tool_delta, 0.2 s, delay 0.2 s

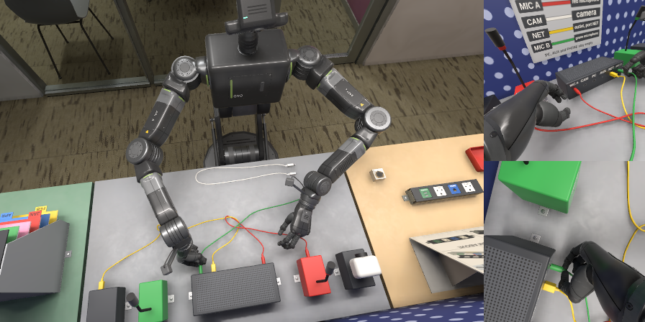R -119 1000 89, 71 64 -29, -67 74 -3, 0, tips 16 38 105, 20 54 108, 7 45 63, -10 42 56, -22 41 51. L 158 959 189, -50 84 -22, 2 27 96, 23, tips 17 -47 122, 21 -85 126, 3 -85 125, -9 -33 67, -19 -34 60. Base. Camera 1851, 2 90 44, 100 -2 0

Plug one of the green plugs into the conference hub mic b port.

R505497501500500499500t503509496i501489493m500500500r500500500l500500500 L500499501500500500499t500500500i500500501m500499500r500501500l500500500 B500500500
